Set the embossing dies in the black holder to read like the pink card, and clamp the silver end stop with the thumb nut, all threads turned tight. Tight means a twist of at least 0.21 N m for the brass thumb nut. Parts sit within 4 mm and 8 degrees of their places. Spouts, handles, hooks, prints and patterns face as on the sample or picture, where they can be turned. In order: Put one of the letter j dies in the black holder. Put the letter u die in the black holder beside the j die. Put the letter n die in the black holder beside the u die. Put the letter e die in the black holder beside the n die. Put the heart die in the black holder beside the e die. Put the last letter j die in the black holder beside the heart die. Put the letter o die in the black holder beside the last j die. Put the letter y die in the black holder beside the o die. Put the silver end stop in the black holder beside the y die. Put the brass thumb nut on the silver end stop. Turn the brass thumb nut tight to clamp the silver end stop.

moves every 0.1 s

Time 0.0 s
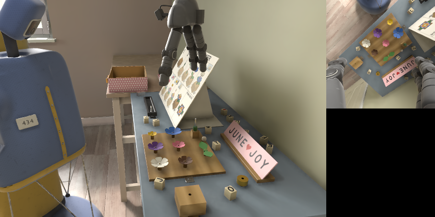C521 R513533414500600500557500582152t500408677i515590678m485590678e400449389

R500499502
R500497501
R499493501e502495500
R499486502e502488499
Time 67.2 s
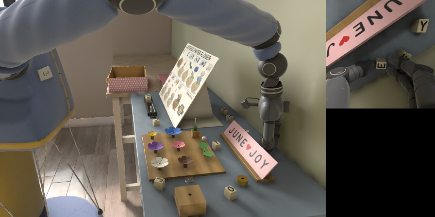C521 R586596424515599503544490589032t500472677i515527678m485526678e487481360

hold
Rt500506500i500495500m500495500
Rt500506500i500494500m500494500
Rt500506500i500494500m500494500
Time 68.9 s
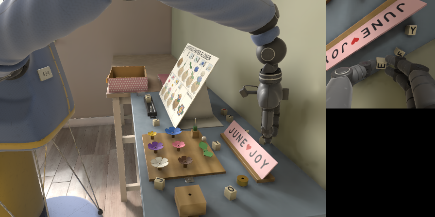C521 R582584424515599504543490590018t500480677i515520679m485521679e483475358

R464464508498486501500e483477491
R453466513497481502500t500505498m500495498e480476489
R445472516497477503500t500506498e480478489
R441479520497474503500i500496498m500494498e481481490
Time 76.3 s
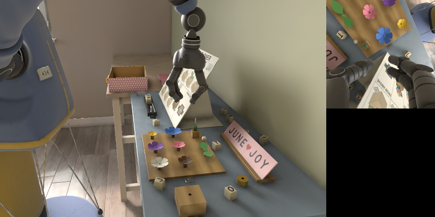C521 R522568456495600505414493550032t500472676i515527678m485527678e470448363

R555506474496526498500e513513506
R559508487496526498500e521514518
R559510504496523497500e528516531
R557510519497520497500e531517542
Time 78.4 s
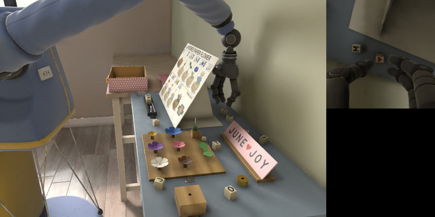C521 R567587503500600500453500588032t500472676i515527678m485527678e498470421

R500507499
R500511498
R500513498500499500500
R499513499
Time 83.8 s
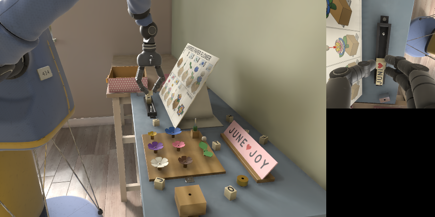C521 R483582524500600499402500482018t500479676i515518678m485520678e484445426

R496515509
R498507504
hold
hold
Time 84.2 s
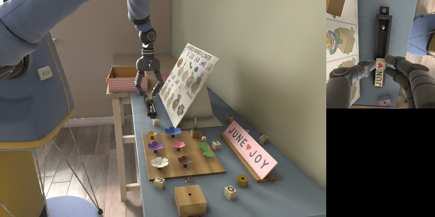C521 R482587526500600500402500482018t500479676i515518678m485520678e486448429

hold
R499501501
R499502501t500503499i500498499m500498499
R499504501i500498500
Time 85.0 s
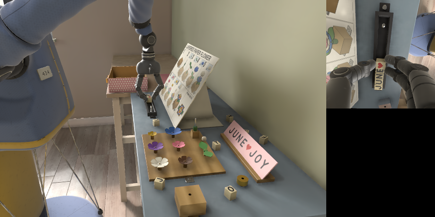C521 R482591526500600500402500482019t500478677i515519678m485520677e488451430

R499507502i500499499
R499507502
R499508501
R499506501
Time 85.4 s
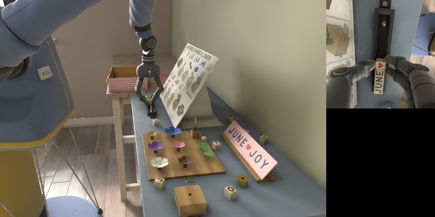C521 R482595527500600500402500482019t500478677i515519678m485520678e489453432

R499503501
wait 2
Rt500501499
Rt500501500i500500501m500500501
R499500501t500498500i500502500m500502500
R499499501t500497500i500503500m500503500
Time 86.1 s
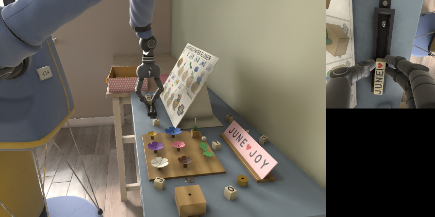C521 R482595527500600500402500482020t500477677i515519678m485520678e489454432

Rt500496500i500505500m500505500
Rt500496500i500505500m500505500
Ri500505500m500505500
R500498501m500501500
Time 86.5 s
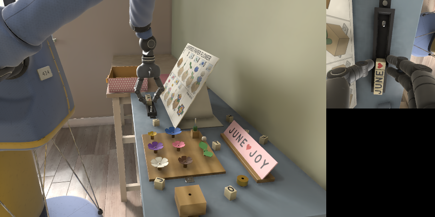C521 R482595527500600500402500482028t500473677i515523677m485525677e489454432

R500494501
R499489501i500501501
R499482500m500500501e493489496
R499477499e490486493
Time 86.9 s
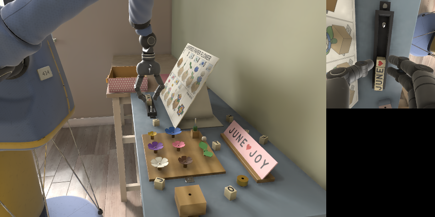C521 R483590527500600500402500482031t500472677i515526678m485526678e487451430

R499474492500501500500e491486485
R501474482500502500500e491486475
R503478466500504500500e491488461
R504483452500505500500e491492450
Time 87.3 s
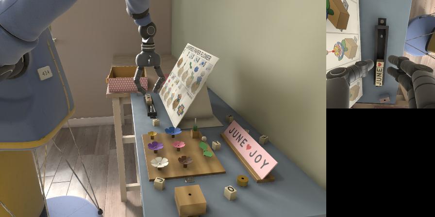C521 R483580518500600500401500486031t500472677i515526678m485526678e483444419

R505490443500506500500e491496442
R505496438499507501500e490500440
R505499436499507501500e488503439
R505499437499507500500e486504439
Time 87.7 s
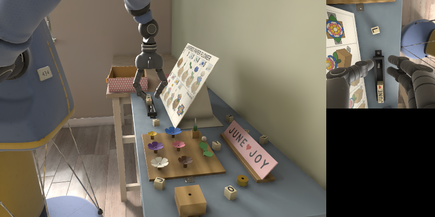C521 R486577491500600501400500496031t500472677i515526678m485526678e477443391

R505499437499508500500e482506440
R505500436499508500500e478507440
R505499435499507500500e474508440
R505499436498507500500e473510442
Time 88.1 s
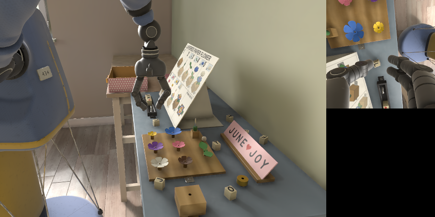C521 R488577461500600501400500507031t500472677i515526678m485526678e467446363

R505499437498508500500e471512445
R505499436498508500500e468514445
R505499435499507500500e465515447
R506499436499507500500e464517450
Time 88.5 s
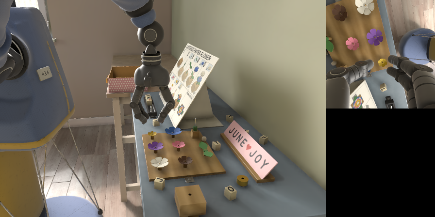C521 R491577432500600501402500519031t500472677i515526678m485526678e452452337

R506499436498507500500e463519453
R506499436498507500500e462521457
R505499436498508500500e462523459
R505501438498508500500e465524463
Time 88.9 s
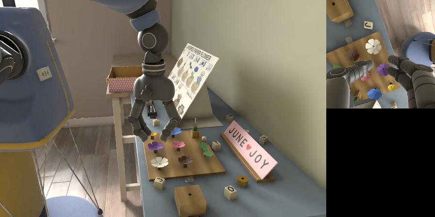C521 R493577404499600501405499530031t500472677i515526678m485526678e434461317

R505506445498506499500e471524470
R505512454498505499500e479523477
R503515469498504500500e489518485
R501515483e497513492
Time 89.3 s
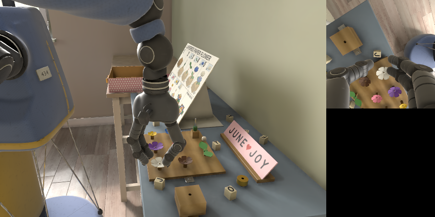C521 R495583383500600501407499537031t500472677i515526678m485526678e424471305

R501512494e502509497
R500508499e502506498
R499503501
R499500501
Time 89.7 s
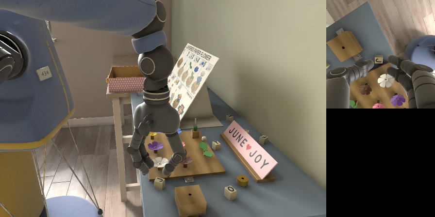C521 R496587381500600500407500538031t500472677i515526678m485526678e424473305

hold
hold
R501500501
R503502501
R504504501500499500500
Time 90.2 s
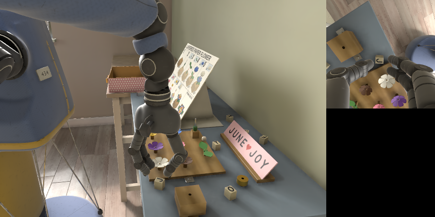C521 R496588381500600500407500538031t500472677i515526678m485526678e425473305

R504506501500498500500
R503509501
R501511501
R500511500
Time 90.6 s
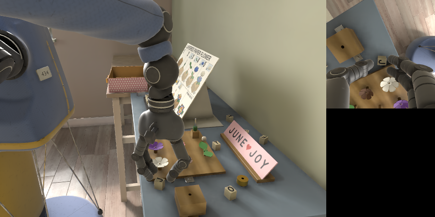C521 R498593381499600500407499536031t500472677i515526678m485526678e428475306

R499509500
R499506501
R499503501e500509496
R499501501e500509496
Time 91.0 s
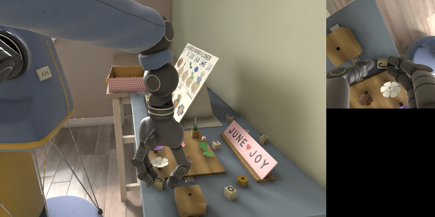C521 R498596381500600500407500536031t500472677i515526678m485526678e429478305

hold
hold
hold
R500498502500499500500t500505500i500495500m500494500
hold
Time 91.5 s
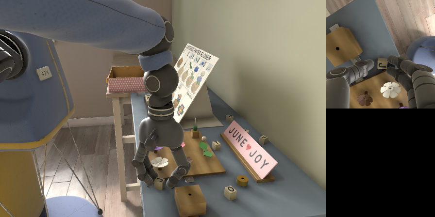C521 R498596381500600500407500536031t500473677i515526678m485526678e429478305

R499498501t500505500i500495500m500494500
Rt500505500i500494500m500494500
Rt500505500i500495500m500494500
Rt500501499i500499499m500498499
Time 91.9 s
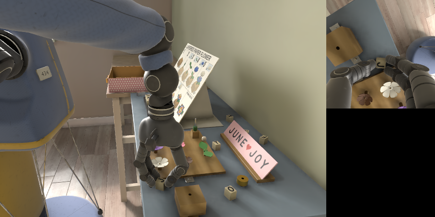C521 R498596381500600500406499535019t500478677i515520679m485519679e429478305

Rt500504498i500497498m500497498
Rt500506498i500496498m500496498
R499498501t500506498
R499494501
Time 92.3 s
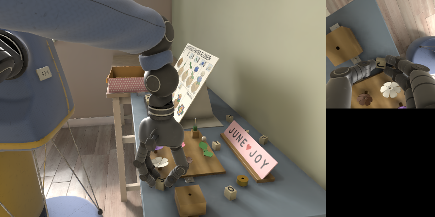C521 R498596381499600500406499535018t500479677i515520678m485518678e429478305

R499488501
R499481502500499499500
R500475503500498499500
R499472510500493500500e498486506
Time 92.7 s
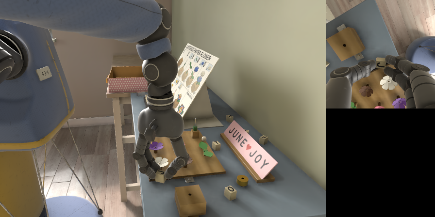C521 R498590382500600500406500534018t500479677i515520678m485518678e427476305

R497472519499486501500
R496475534499476500500
R495480547500466500500e520477523
R494488556500459501500e527475530
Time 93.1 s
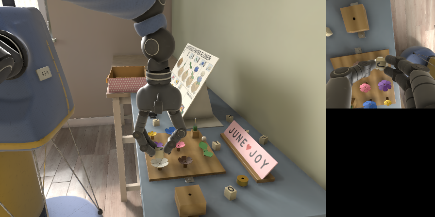C521 R497579393500600499400500506018t500479677i515520678m485518678e432465313

R493494562501454500500e531477535
R493498563501452500500e533480537
R493499563501452501500e535482540
R493499564501453501500e535484543
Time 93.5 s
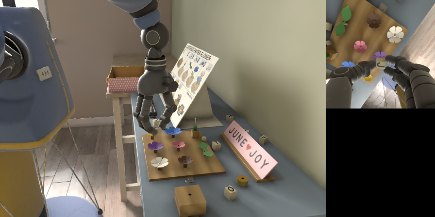C521 R494577423500600499426499433018t500479677i515520678m485518678e448454332

R493499564501453500500e533486544
R492499564502452500500e530487546
R492499564502452500500e529488549
R493498564501452500500e528490551
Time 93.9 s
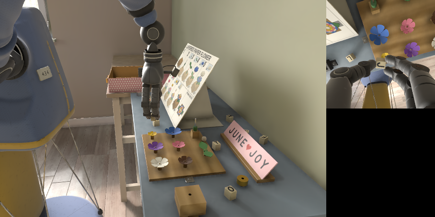C521 R491577451500600499490499400018t500479677i515520678m485518678e463445356

R493498564501453500500e525491553
R493499564501453501500e522492554
R493499564501452501500e519493555
R493499564502452500500e516494556
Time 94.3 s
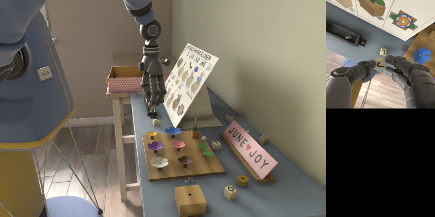C521 R488577478500600498560499420018t500479677i515520678m485518678e472440383

R493499564502453500500e513494556
R493500563501453500500e510495558
R494501562501454500500e507497558
R494505556502459500500e505500551
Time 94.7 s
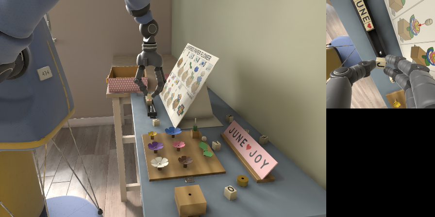C521 R485578506500600499598500480018t500479677i515520678m485518678e476437411

R495510545501466500500
R497514531501477500500
R498515517501487500500
R499513507
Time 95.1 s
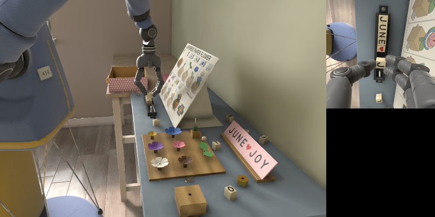C521 R483584520499600499598501518018t500479677i515520678m485518678e478439427

R499509503
R499503501501500499500
hold
hold
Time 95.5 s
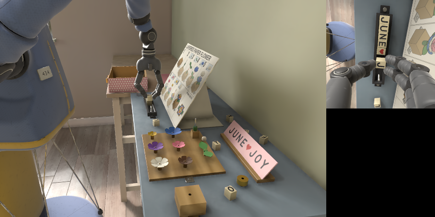C521 R483587521500600500598500519018t500479677i515520678m485518678e480440428

hold
R499501502
R499502502t500504499i500498500
R499504502m500497499
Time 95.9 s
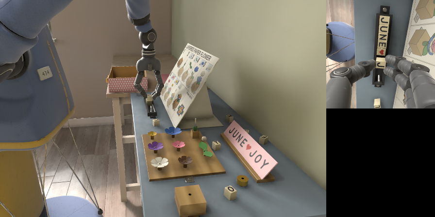C521 R483587521500600500598500519018t500479677i515520678m485519678e480441428

R499505502t500503499
R498506502
R498507502
R499508502
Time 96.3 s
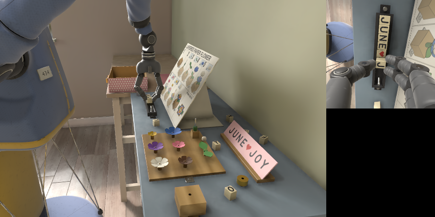C521 R483590522500600500598500519018t500479677i515520678m485519678e482443430

R499507502
R499508501t500503499i500498499m500498499
R499508501
R499506501
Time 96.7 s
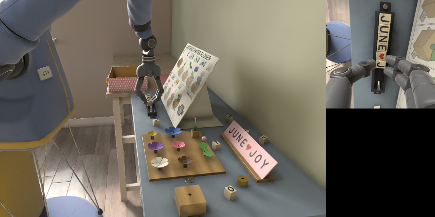C521 R483594522500600500598500519018t500478677i515520678m485519678e483445431

R498504501i500499500
R498503501
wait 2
Rt500501500i500499500m500499500
R499500500t500499500i500499500m500499500
Rt500498500i500501500m500502500
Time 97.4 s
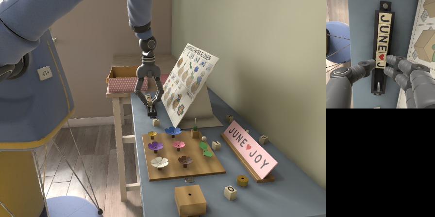C521 R483595522501600500598499519019t500478677i515520678m485519678e484445431

Rt500497500i500503500m500503500
R498500501t500496500i500505500m500505500
Rt500496500i500506500m500507500
R499499501i500506501m500507501
